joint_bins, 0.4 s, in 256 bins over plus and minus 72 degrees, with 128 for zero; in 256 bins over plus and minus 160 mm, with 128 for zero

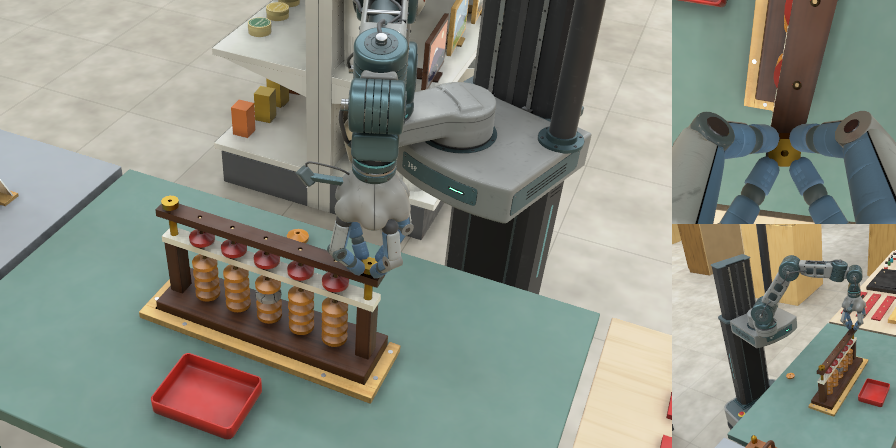R joints 24 -63 27 77 0 76 -125, 548 210 225, 0 0 -100, -97 26 0, 21, tips 0 -19 156, 20 0 156, 0 20 156, -19 0 155. Torso joints 591. Base. Camera 1262 828 1044, -56 -54 -62, -70 71 1

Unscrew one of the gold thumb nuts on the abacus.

133 122 131 124 128 129 60 9 128 128 128 128 127 129 128 128 128 128 127 128 128 128 128 128
